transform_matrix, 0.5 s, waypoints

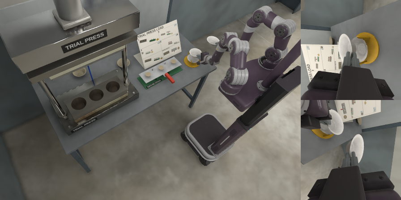R 466 -168 1037, 82 5 -56, 57 -4 82, 6. L 514 -40 915, 79 -17 -59, -57 14 -81, 7. Base. Camera -230 1083 2209, 40 -34 -85, -56 -82 7
right matrix: -0.018 0.566 0.824 0.466 0.998 -0.037 0.048 -0.168 0.058 0.824 -0.564 1.037; gripper: 0.006
left matrix: -0.223 -0.569 0.791 0.514 -0.975 0.145 -0.170 -0.040 -0.018 -0.809 -0.587 0.915; gripper: 0.007
base: 0.000 0.000 0.000

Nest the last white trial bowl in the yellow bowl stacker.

right matrix: -0.019 0.566 0.824 0.466 0.998 -0.036 0.048 -0.168 0.057 0.824 -0.564 1.037; gripper: 0.000
left matrix: -0.225 -0.584 0.780 0.512 -0.974 0.146 -0.172 -0.037 -0.014 -0.798 -0.602 0.904; gripper: 0.000
